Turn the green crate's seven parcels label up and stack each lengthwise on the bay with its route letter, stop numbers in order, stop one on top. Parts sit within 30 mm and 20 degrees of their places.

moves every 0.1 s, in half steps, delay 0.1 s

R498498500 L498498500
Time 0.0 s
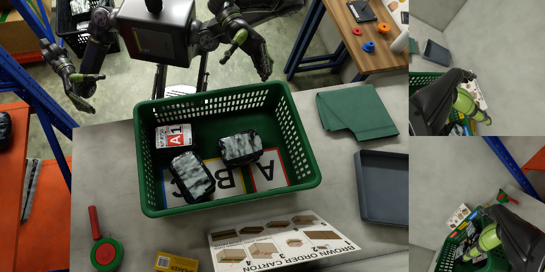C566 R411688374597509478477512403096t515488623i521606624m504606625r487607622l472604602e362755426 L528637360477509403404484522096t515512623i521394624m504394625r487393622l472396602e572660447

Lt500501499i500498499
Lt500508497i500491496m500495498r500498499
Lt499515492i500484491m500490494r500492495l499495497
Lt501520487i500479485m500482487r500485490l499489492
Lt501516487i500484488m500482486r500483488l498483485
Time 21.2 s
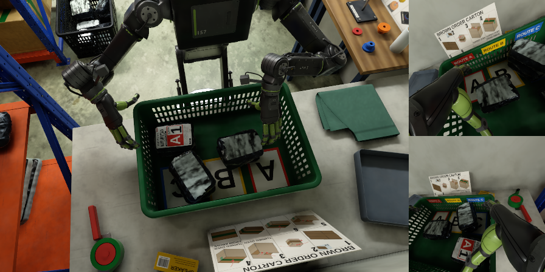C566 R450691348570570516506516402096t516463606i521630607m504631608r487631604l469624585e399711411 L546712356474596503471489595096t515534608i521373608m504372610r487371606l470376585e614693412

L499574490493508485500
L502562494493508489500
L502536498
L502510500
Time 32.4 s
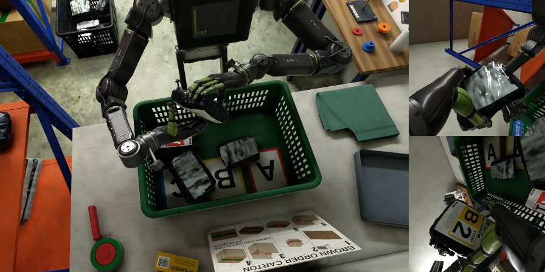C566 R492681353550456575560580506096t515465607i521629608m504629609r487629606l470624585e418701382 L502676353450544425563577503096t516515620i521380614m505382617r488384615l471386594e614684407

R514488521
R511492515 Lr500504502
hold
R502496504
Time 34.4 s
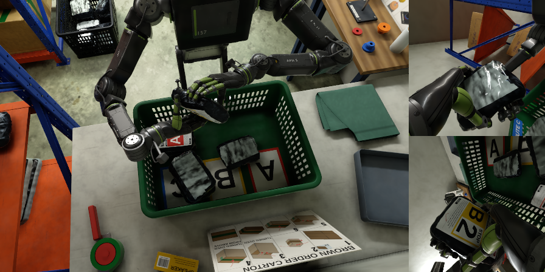C566 R495679357550456575560580506096t515470613i521622614m504621616r487621612l472614595e417701383 L502676353450544425563577503096t516515620i521380614m504381617r487383616l471386594e614684407

Rt500503502m500495504r500493504l500499501
Rm500501500r500493504 Li500510504m501506501r501503501
Rt500503502r500499500 Lt498475505i501511505m501507502r501507503l500501501
Rt500505502
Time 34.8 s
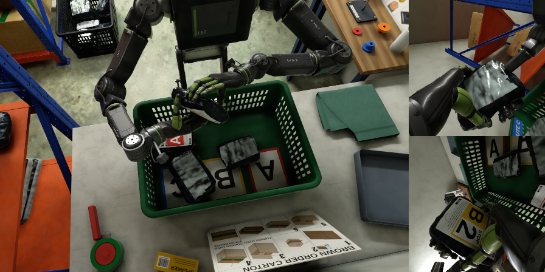C566 R495679357550456575560580506096t515474615i521623613m504618619r487616617l471611597e417701383 L502675353450544425563577503096t516515620i520380614m504381617r487383616l471386594e614684407

Rt500505503
Rt500504503 Lm500507502r500505502
Rt500503502
Rt500504501i500496502m500497501
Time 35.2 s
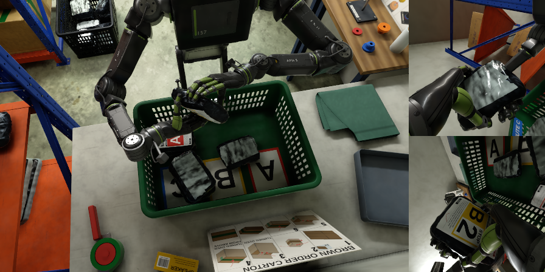C566 R495679357550456575560580506096t515479618i521623613m504620618r487618615l471612597e417701383 L502676353450544425563577504096t516515620i521380614m504382617r487383616l472386595e614684407

Rt500515504i500491504m500493502r500497501
Rt501527506i500486506m500490502r500495502l500498501
Rt501530507i500486506m500490503r500494502
Rt501529506
Rm500490502r501494502l500500501
Rt500528506
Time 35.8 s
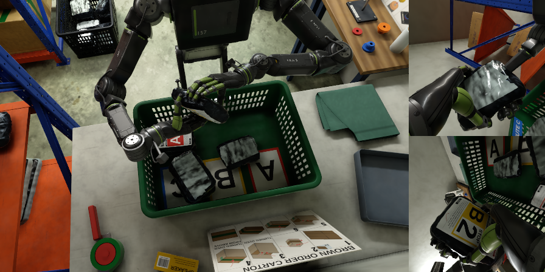C566 R495679357550456575560580506096t516483619i521620615m504618618r487618615l471612597e417701383 L502676353450544425563577504096t516515620i521380614m504382617r487383616l472387595e614684407

Rl501498502
Lt497474505r501505502
hold
Rl500499500
hold
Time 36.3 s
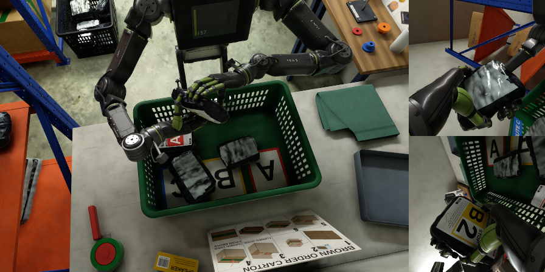C566 R495679357550456575560580506096t515483619i521620615m504618618r487618615l472612597e417701383 L502676353450544425563577504096t516515620i521380614m504382617r487383616l472387595e614684407

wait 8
Lt498487503i500505502m500504501r500503501
Lt501500500i500500501m500500501r500500501
Lt501502499i500498498m500498498r500498498l500498498
Lt501503498i500496496m500496496r500497497l500496496
Ri500488505m501489503r501494503l499501499 Lt500509495i500493494m500490492r500486488l498492492
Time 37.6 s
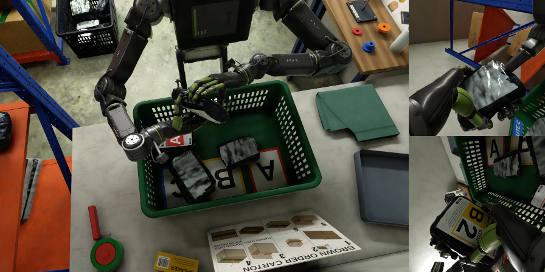C566 R495679357550456575560580506096t516483619i521620615m504618618r487617615l472611598e417701383 L502676353450544425563577504096t517518619i521379614m504381617r487382616l472386594e614684407

Lt498516487l498492492
Lt498514490i500496497m500494496r500492493l499495495
Rt498527505r501492503 Ll500498498
Li500499499l500498498
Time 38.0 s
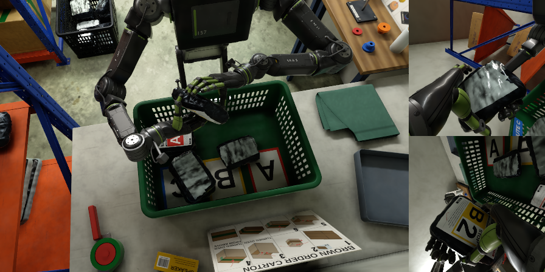C566 R495679357550456575560580506096t516483619i521620615m504618618r487617616l472611598e417701383 L502675353450544425563577503096t510530612i521372608m504371609r487369605l470377586e614684407

Lt502502498
Li500499500
hold
hold
Lm500499500
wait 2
R498500496 L505494514
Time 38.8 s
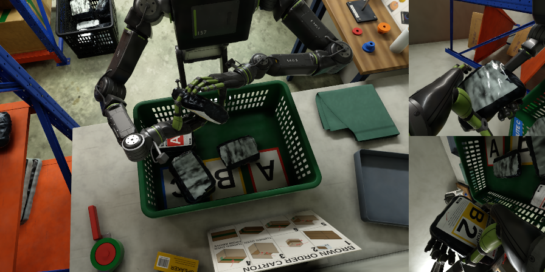C566 R495679357550456575560580506096t516483619i521620615m504618618r487617616l472611598e417701383 L502676353450544425563577503096t515536606i521370607m504369608r487369605l469375584e614684407

R493504485 L517486533
R482506481496502498500 L527472536502500500500
R471506486490506497500t497527506r501491503 L534462519504498502500
R457506493482510495500 L538458493510494505500e527450516
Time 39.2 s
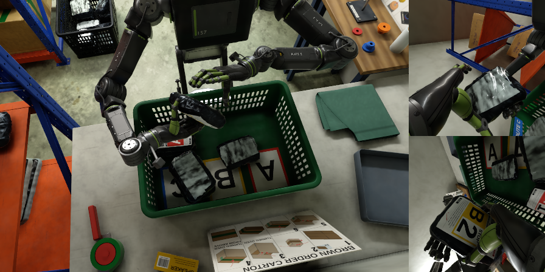C566 R492681353551458575560580504096t516483619i521620615m504618618r487617616l472611598e417700383 L506672358450545426563577504096t515536606i521370607m504369608r487369605l469375584e618681410

R444504503473512494500 L542458470517486507500
R437500511467514495500 L541468461519482506500
R433500516465514495500 L539482465519480506500
R431500518463512495500 L536496471519478506500
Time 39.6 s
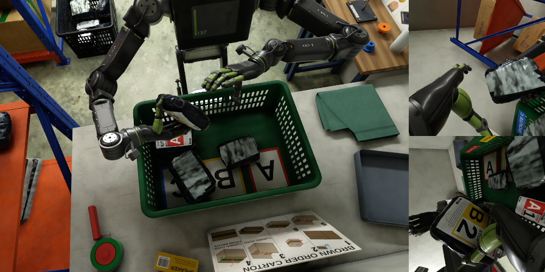C566 R480682353557471577563576482096t515483619i521619615m504618618r487617616l472611598e409699388 L514665351456551426558579520096t515536606i521370607m504369608r487369605l469375584e622671413

R429500518464512497500 L534506477518478505500
R429502518464512499500 L531516481520478502500
R429504516464512501500t499528505i501489504r501492503 L529524486520478502500
R429508514464510503500 L525532488520478500500
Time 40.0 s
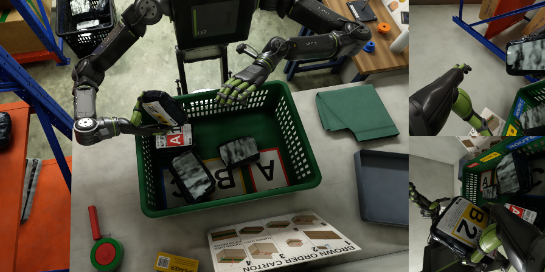C566 R466684356563488577562567460096t514483619i521619615m504618619r487617616l472611598e396696399 L521667346465559428551577538096t515536606i521370607m504369608r487369605l469375584e623669413

R429510514466510505500 L525536490520478500500
R429514512464510507500 L523538492520478500500e491498491
R428516508465510509500 L524540496520480500500e496500494
R428520504467508513500 L522542498518480499500e491504491
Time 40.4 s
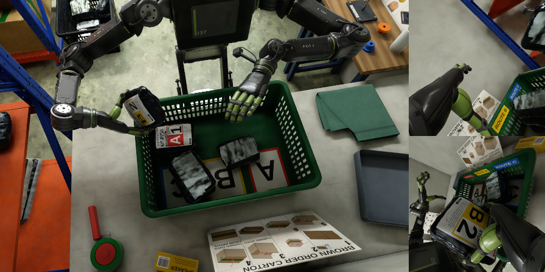C566 R448689358570514570554554435096t515483619i521619615m504618619r487617616l472611598e386690411 L527676343477571434541569560096t515536606i521370607m504369608r487369605l469375584e622669412

R428526500467506515500e473460540 L522546498520478498500
R428534498467506517500t500528506i500490504l499502499e477464538 L522550498522478498500
R429536496467506519500 L520550500520478498500
R433544495470504521500 L520554504520480498500
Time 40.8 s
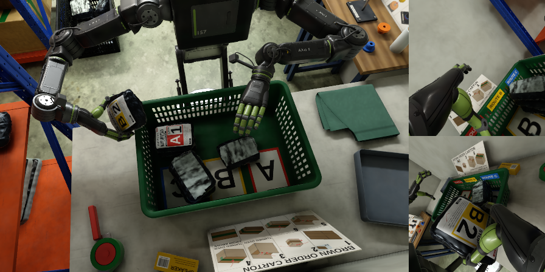C566 R432697357571538559544541421096t514483619i521619615m504618618r487617616l471612597e380682421 L532687343487581443531558575096t515536606i521370607m504369608r487369605l469375584e620670410

R434546497470504525500l501499501 L520552504520480498500
R436550501472504526500 L518554505522478498500
R436552505474504526500 L519554506522478498500
R441556511474504526500 L517556509520480498500
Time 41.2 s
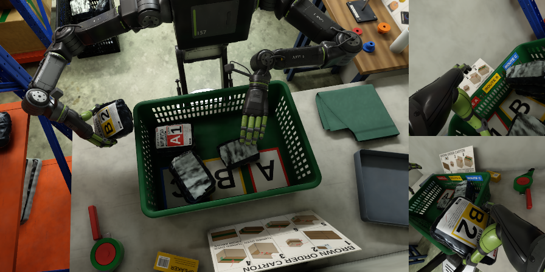C566 R416710355564562546535530411096t515483619i521619615m504618619r487617616l472612597e379685428 L536700344496589455518545588096t515536606i521370607m504369608r487369605l469375584e618674408

R445560517474504528500 L517556511520480498500e487512489
R454564522476502528500t501529506 L517556511522480498500
R460566525476502530500 L517556511522480498500
R466570529476504530500e517542561 L515560511522480498500
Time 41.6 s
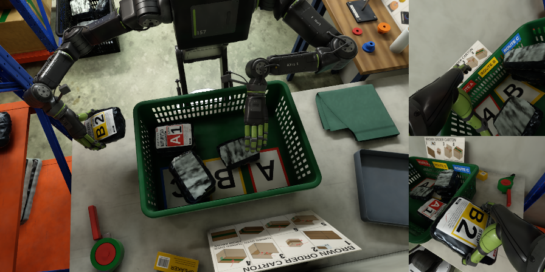C566 R404725358550581531527519406096t515483619i521619615m504618619r487617616l472612597e381695437 L540713346502595470505530595096t515536606i521370607m504369608r487369605l469375584e615677406

R473568534478502530500 L513560513522480498500
R479568538480502530500 L513562513522480498500
R487562537482502526500 L511560513520482498500
R491558535484500523500 L509560513520482498500e479518490
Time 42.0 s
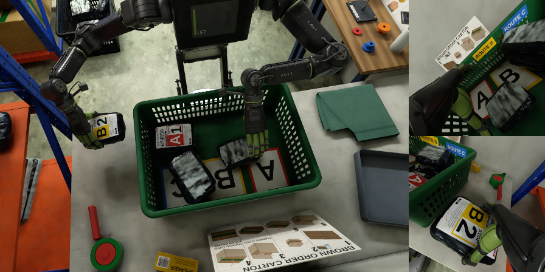C566 R397741365531594516521509403096t516483619i521619615m504618619r487617616l472612597e386704451 L543727349507599487490514599096t515536606i521370607m504369608r487369605l469375584e611683404

R495554533486500523500 L507558513520482498500
R496548530488500519500 L505554512516486499500
R500546528489500517500 L503554510514488499500
R502532520493502511500t499529506i500491504l499500500 L500538506508492499500
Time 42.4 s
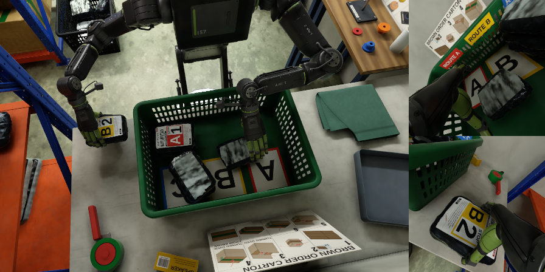C566 R395754371516599506520502402096t516483619i521619615m504618619r488617616l472612597e393711463 L544740351508600502478500598096t515536606i521370607m504369608r487369605l469375584e607688403

R501512510496500504500 L500516504
L502502502500500500500
R502494502500500500500
hold
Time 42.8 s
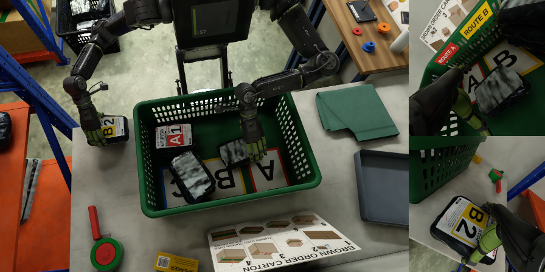C566 R394757373512599503520501402096t516483619i521619615m504618619r488617616l471612597e396713467 L544744352508600505476498597096t515536606i521370607m504369608r487369605l469375584e605691403

hold
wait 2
R502494500
R502492500
Rt497529505r500491503
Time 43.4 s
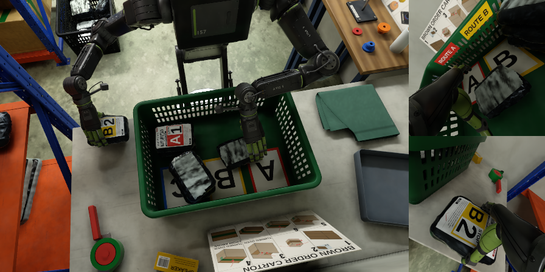C566 R395757373512599503520501402096t516483619i521619615m504618619r488617616l471612597e396713467 L544744352508600504476498597096t515536606i521370607m504369608r487369605l469375584e605691403

hold
L500498504
R502498502
R504508504
R506518503 L502498502
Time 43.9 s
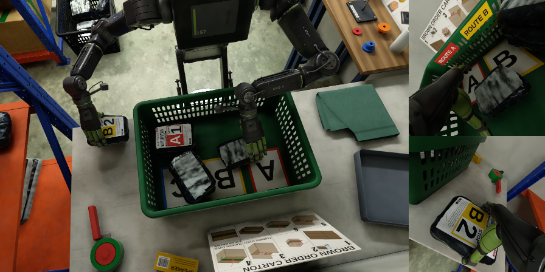C566 R395757373512599503520501402096t516483619i521619615m504618619r487617616l471612597e396713467 L544744352508600504476498597096t515536606i521370607m504369608r487369605l469375584e605691403

R504522506502498500500
R504522506
R504518504
R502516502
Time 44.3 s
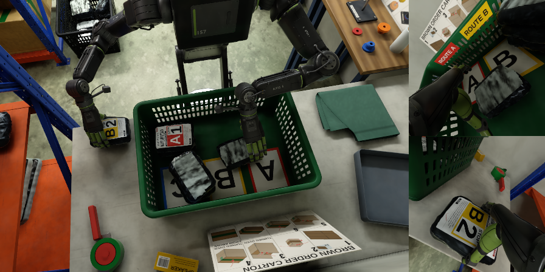C566 R396762373512599504521502402096t516483619i521619615m504618619r487617616l471612597e397714467 L544744352508600504476498597096t515536606i521370607m504369608r487369605l469375584e605691403

R502514502
R502510502
hold
hold
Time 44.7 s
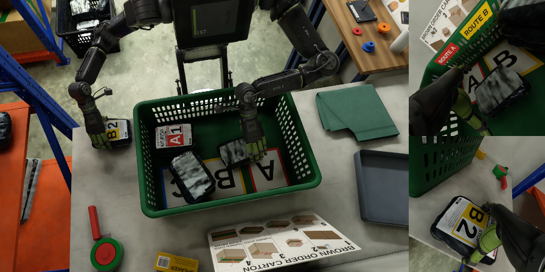C566 R396766373512599504521501402096t516483619i521619615m504618619r487617616l471612597e398716467 L544744352508600504476498597096t515536606i521370607m504369608r487369605l469375584e605691403

hold
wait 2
Rt498514504i500496502m500495501r501496502 Lt500498501i500502501m500502500r500502502l500501502
Rt500499500i500500501m500500501r500500501 Lt500496503i500504502m500503501
Rt501498498i500502498m500502498r500502498l500502498 Lt500499501i500501501m500501500
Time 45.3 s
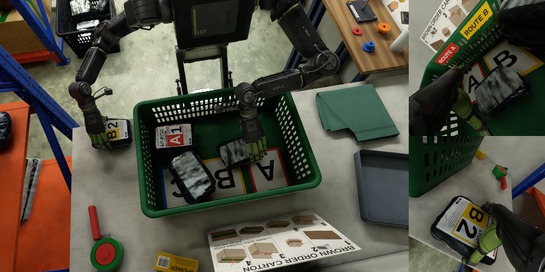C566 R396766373512599504521501402096t516483619i521620615m504618618r487617616l471612597e398716467 L544744352508600504476498597096t515536606i521370607m504370608r487370605l470376584e605691403

Rt500497498i500504497m500504497r500503497l500504497 Lt500497502i500502501m500501500
Rt501491495i500507493m500508492r500511491l499513487 Lt500495504i500503502m500501501
Rt498485489i500507494m500510492r500508493l498513486 Lt500494504m500502501
Rm500507494r500507494l499508491
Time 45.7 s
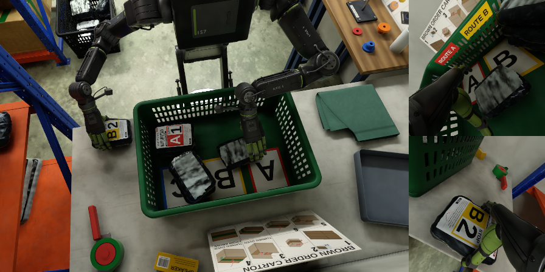C566 R396766373512599504520502402096t516478616i521625611m504623614r487623611l471617593e398716467 L544744352508600504476498597096t516532609i521374609m504372609r487371606l470377587e605691403

Rt499494494i500501500m500503498l499503497 Lt499505497i500497499m500499501
Lm500498500
Rl500499501 Lm500499500
hold
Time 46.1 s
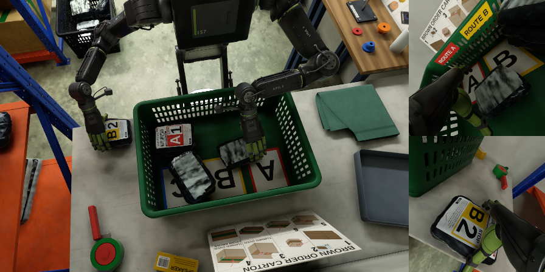C566 R396766373512599504521502402096t515465607i521629608m504630609r487629606l470625584e398716467 L544744352508600504476498597096t515533609i521373609m504372610r487371606l470377587e605691403

hold
hold
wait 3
R502488502 L498506502500496500500
R502472502 L496522500500490500500
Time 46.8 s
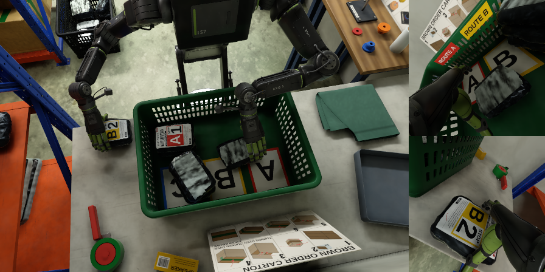C566 R396766373512599504521502402096t515465607i521628608m504630609r487630606l470622587e398716467 L544744352508600504476498597096t515534608i521372609m504372610r487371606l470377587e605691403

R500456502 L492536499500486500500
R500444502 L492540499500484500500
R502442502 L492540501498486500500
R504444502 L494538500498490500500e482516497
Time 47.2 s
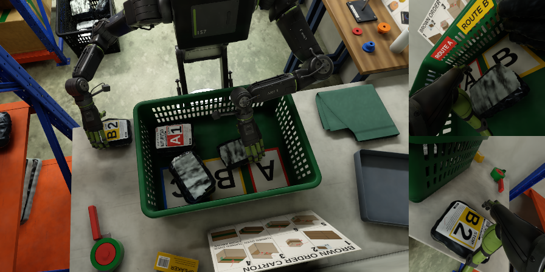C566 R396758373512599504520502402096t515465607i521628608m504630609r487630606l470622587e396713467 L542751351508600506467497594096t515534608i521372609m504372610r487371606l470377587e601695402

R502446502 L496534500
R502452502 L498528500500498500500
R502464502 L498526502500498500500
R502482502 L500522500
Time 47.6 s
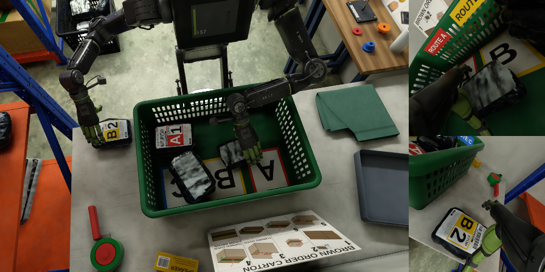C566 R396747373512599504520502402096t515465607i521628608m504630609r487630606l470622587e394710467 L541759351508600506462498593096t515534608i521372609m504372610r487371606l470377587e598699402

L500516502
hold
hold
hold
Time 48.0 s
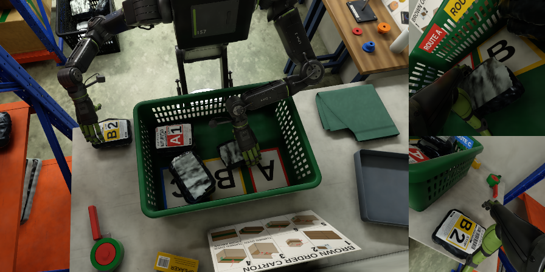C566 R396745373512599504520502402096t515465607i521628608m504630609r487630606l470622587e393709467 L540762351508600505462498592096t515534608i521372609m504372610r487371606l470377587e597701402

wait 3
R500500502
hold
R502498502
hold
Lt500497503i500506505m500505504r500505504l502505505
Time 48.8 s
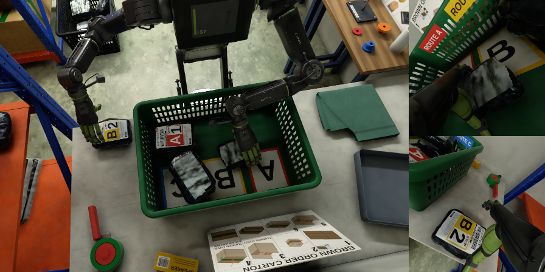C566 R396745373512599504520502402096t515465607i521628608m504630609r487630606l470622587e393709467 L540762351508600505462498592096t515534608i521372609m504372610r487371606l470377587e597701402

Lt500494505
Li500507505m500505504r500505504l501505505
Li500507505m500504504r500505504l500506505
Lt500498501i500501500m500504503r500505504
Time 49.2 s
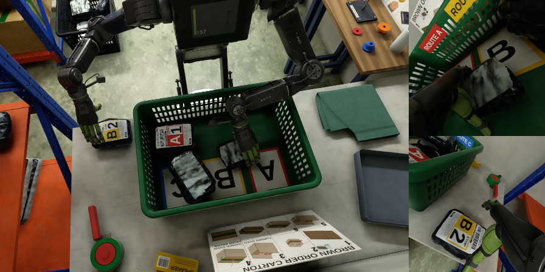C566 R396745373512599504520502402096t515465607i521628608m504630609r487630606l470622587e393709467 L540762351508600505462498592096t515529613i521378614m504377614r487377611l472385594e597701402

Lt500498501m500505504r500505504l500506504
Lt500498501i500498498m500505503r500505504l500509506
Lt500498501m500505503r500506504
Lt500498501m500505503r500506504l499504503
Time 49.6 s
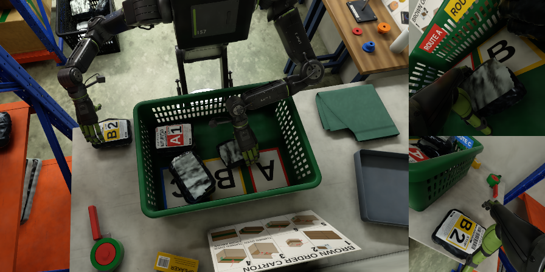C566 R396745373512599504520502402096t515465607i521628608m504630609r487630606l470622587e393709467 L540762351508600505462498592096t515526615i521379614m504383619r487383616l473397603e597701402

Lt500497503i500499500m500505503r500507503l500504502
Lt500496503m500505503r500507503
L500500502t500496503m500499500r500501500l500499499
Lt500496502
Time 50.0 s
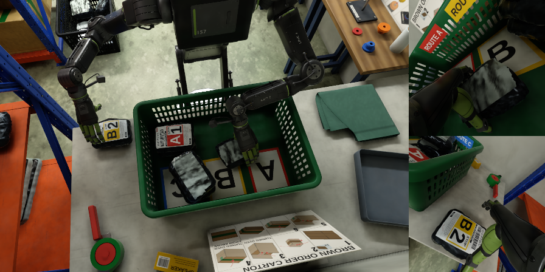C566 R396745373512599504520502402096t515465607i521628608m504630609r487630606l470622587e393709467 L541762351508600505462498592096t515523618i521378614m504388622r487390620l472401605e597701402

Lt500489503i500507503m500504500l500491495
Lt501477506i500513506m500509502r500503501
Lt501468506i499516507m500512503r501505502
Lt500471505i499512504m500513502r501507502
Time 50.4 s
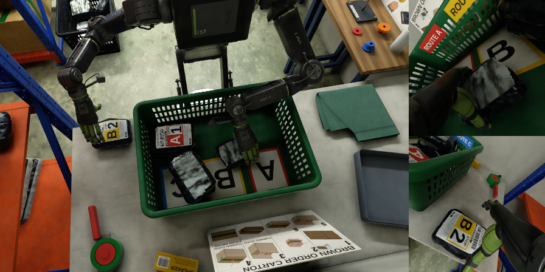C566 R396745373512599504520502402096t515465607i521628608m504630609r487630606l470622587e393709467 L540762351508600505462498592096t515517620i521384617m504387622r487388619l472392600e597701402

Lt500469505i500513505m500515503r501507502l500501501
hold
Lt499469505i500512504
Li500512504
hold
hold
hold
hold
hold
Lt497470504r501507502
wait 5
R510490499494496497500t500498499i500501499m500501499r500501499l499503496 L502488500
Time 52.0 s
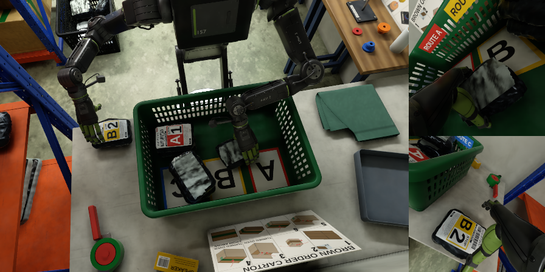C566 R396745373512599504520502402096t515465607i521628608m504630609r487630606l470622587e393709467 L540762351508600506462497592096t515516621i521384617m504387622r487388619l472393600e597701402

R518484499489492493500 L502472500
R526478498487490489500t500499499i500501499 L502452502500500502500t496471504i500512505m501516503r501508503
R528474498485488489500 L502438506502500506500
R530472500483488489500 L501440508509500513500e522472498
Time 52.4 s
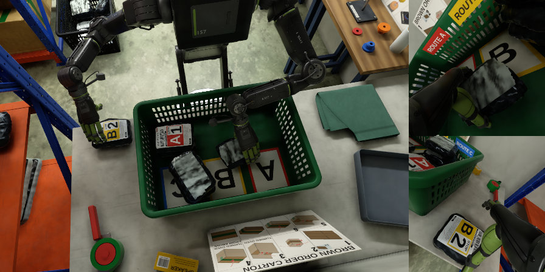C566 R399743372517599499525494403096t515464607i521629607m504631608r487630605l470623585e395711467 L541757351507600506462497592096t515516621i521384617m504386622r487388619l472393600e598699402

R532472499481488488500 L501454514518500523500i500512504r501511503e526476504
R532472497481486488500 L499462518522500528500e529484512
R532470497483486487500 L497464518525500530500
R530470500483486487500 L494466519524500528500
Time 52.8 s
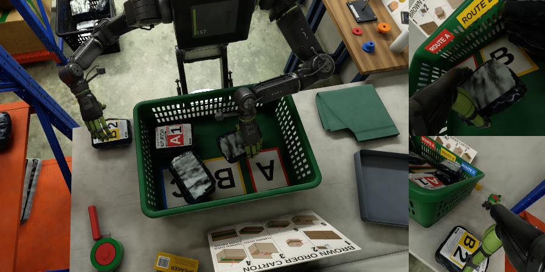C566 R406737371526596487533479408096t515464606i521630607m504631608r487630605l470623585e398714468 L540747354493598518463481591096t515516621i521384617m504386622r487388619l472393600e604694403

R530470500483486487500 L492466521524498528500
R530468500483486487500 L490466521522496528500
R532466499483486487500 L488466521524496528500
R532466499483486487500 L482466522524496528500
